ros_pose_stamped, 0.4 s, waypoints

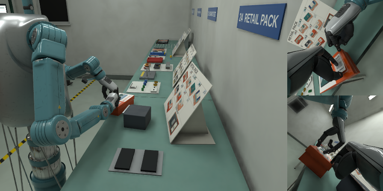R 373 -103 64, 60 41 -69, 56 40 72, 0, tips 21 44 81, 17 48 125, 6 43 74. L 377 -33 73, 13 21 -97, -61 79 9, 15, tips 14 -22 124, 16 -61 125, 7 -44 74. Base. Camera -151 -1035 537, 56 74 -37, 80 -60 -1
right_pose: {position: {x: 0.3726, y: -0.1026, z: 0.0645}, orientation: {x: 0.426, y: 0.815, z: 0.348, w: 0.186}}
right_gripper: {position: 0.0000}
right_thumb: {thumb_x: 0.0213, thumb_y: 0.0442, thumb_z: 0.0807}
right_index: {index_x: 0.0172, index_y: 0.0479, index_z: 0.1246}
right_middle: {middle_x: 0.0058, middle_y: 0.0433, middle_z: 0.0742}
left_pose: {position: {x: 0.3774, y: -0.0334, z: 0.0731}, orientation: {x: -0.317, y: 0.940, z: 0.081, w: 0.095}}
left_gripper: {position: 0.0150}
left_thumb: {thumb_x: 0.0137, thumb_y: -0.0221, thumb_z: 0.1244}
left_index: {index_x: 0.0158, index_y: -0.0606, index_z: 0.1252}
left_middle: {middle_x: 0.0067, middle_y: -0.0436, middle_z: 0.0741}
base: {forward: 0.0000, left: 0.0000, turn_left: 0.000}

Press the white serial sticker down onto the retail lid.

right_pose: {position: {x: 0.3727, y: -0.1028, z: 0.0623}, orientation: {x: 0.426, y: 0.815, z: 0.346, w: 0.185}}
right_thumb: {thumb_x: 0.0219, thumb_y: 0.0448, thumb_z: 0.0813}
right_index: {index_x: 0.0181, index_y: 0.0449, index_z: 0.1236}
right_middle: {middle_x: 0.0058, middle_y: 0.0433, middle_z: 0.0741}
left_pose: {position: {x: 0.3757, y: -0.0315, z: 0.0743}, orientation: {x: -0.317, y: 0.940, z: 0.083, w: 0.093}}
left_gripper: {position: 0.0151}
left_thumb: {thumb_x: 0.0137, thumb_y: -0.0219, thumb_z: 0.1243}
left_index: {index_x: 0.0163, index_y: -0.0590, index_z: 0.1250}
left_middle: {middle_x: 0.0067, middle_y: -0.0435, middle_z: 0.0737}
base: {forward: -0.0001, left: -0.0002, turn_left: 0.000}
